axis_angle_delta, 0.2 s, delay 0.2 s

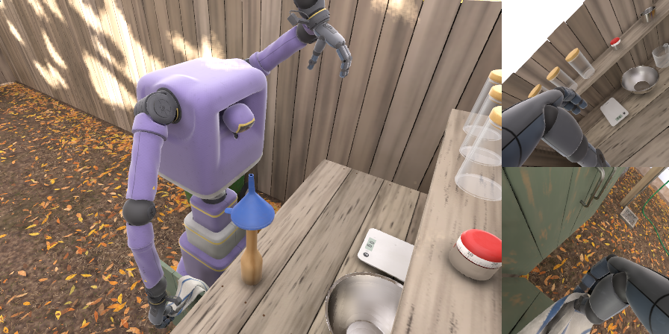R 209 -500 620, -1 50 -87, 0 -87 -50, 0, tips 17 27 105, 26 38 105, 7 38 105. L 470 39 1461, 0 0 -100, -100 1 0, 83, tips 17 11 104, 26 -92 107, 7 -92 107. Camera 754 -744 1685, -47 67 -58, 82 58 0

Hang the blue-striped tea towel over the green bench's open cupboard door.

right position: 0.0 0.0 0.0; gripper: 2.4; thumb: -0.1 -1.0 0.1; index: 0.0 2.6 0.2; middle: 0.0 2.2 0.2
left position: 0.0 0.0 0.0
